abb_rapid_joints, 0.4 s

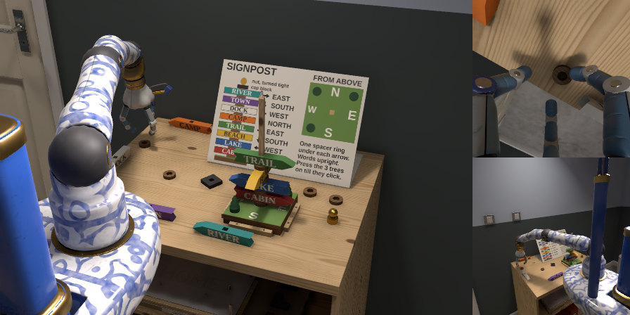R joints -26 77 -9 35 5 59 -158, 701 253 820, 17 0 -99, -99 0 -17, 56, tips 0 -37 147, 31 18 146, -31 18 147. Torso joints 558. Base. Camera -708 -616 1666, 80 32 -51, 37 -93 -2
MoveAbsJ [-25.7,77.5,-9.0,35.0,5.5,58.9,-157.9], vmax, fine, tool0;
g_MoveTo 55.9;
Set_thumb [0.0,-36.6,146.9];
Set_index [30.5,17.8,146.5];
Set_middle [-31.1,18.0,146.6];
Set_torso [558.2];
Set_base [0.0,0.0,0.0];

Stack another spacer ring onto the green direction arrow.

MoveAbsJ [-25.3,82.5,-8.6,31.4,5.2,57.3,-157.4], vmax, fine, tool0;
g_MoveTo 52.3;
Set_thumb [0.0,-32.5,146.9];
Set_index [28.5,16.8,146.5];
Set_middle [-29.1,17.0,146.6];
Set_base [0.0,0.1,0.0];
